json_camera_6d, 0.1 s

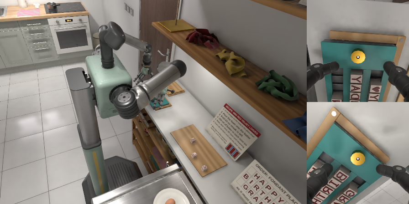R 60 -17 1562, -7 74 67, -31 62 -72, 65, tips 0 -49 145, 23 103 129, 0 34 135, -23 103 129. L -65 -188 1745, -7 75 66, 90 -24 37, 67, tips 0 50 145, 23 -102 129, 0 -35 136, -23 -99 133. Base. Camera 1104, 6 -75 -66
{"right": {"position": [0.060, -0.017, 1.562], "rotation": [0.949, 0.258, -0.182, -0.307, 0.619, -0.723], "gripper": 0.065, "thumb": [0.000, -0.049, 0.145], "index": [0.023, 0.103, 0.129], "middle": [0.000, 0.034, 0.135], "ring": [-0.023, 0.103, 0.129]}, "left": {"position": [-0.065, -0.188, 1.745], "rotation": [-0.433, -0.614, 0.660, 0.899, -0.239, 0.368], "gripper": 0.067, "thumb": [0.000, 0.050, 0.145], "index": [0.023, -0.102, 0.129], "middle": [0.000, -0.035, 0.136], "ring": [-0.023, -0.099, 0.133]}, "base": [0.000, 0.000, 0.000]}

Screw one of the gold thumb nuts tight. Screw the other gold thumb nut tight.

{"right": {"position": [0.060, -0.014, 1.565], "rotation": [0.974, 0.198, -0.111, -0.214, 0.639, -0.739], "gripper": 0.053, "thumb": [0.000, -0.040, 0.137], "index": [0.023, 0.103, 0.129], "middle": [0.000, 0.030, 0.131], "ring": [-0.023, 0.102, 0.129]}, "left": {"position": [-0.065, -0.184, 1.748], "rotation": [-0.420, -0.617, 0.666, 0.905, -0.229, 0.359], "gripper": 0.051, "thumb": [0.000, 0.040, 0.138], "index": [0.023, -0.103, 0.129], "middle": [0.000, -0.026, 0.131], "ring": [-0.023, -0.102, 0.129]}, "base": [0.000, 0.000, 0.000]}
